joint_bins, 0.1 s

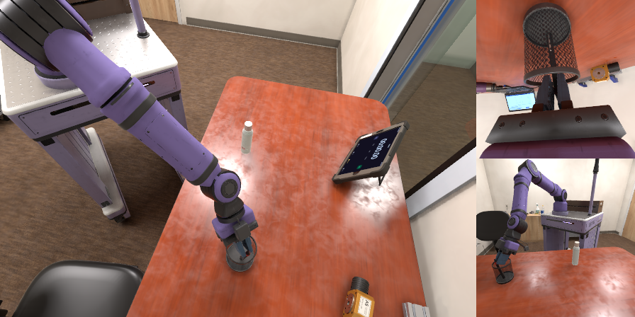R joints -3 68 24 78 78 -26 -82, 1034 147 849, 61 0 -79, -1 100 -1, 10. Camera 1168 19 1485, -48 34 -81, 53 85 4

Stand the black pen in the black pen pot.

128 128 128 128 128 128 128 65
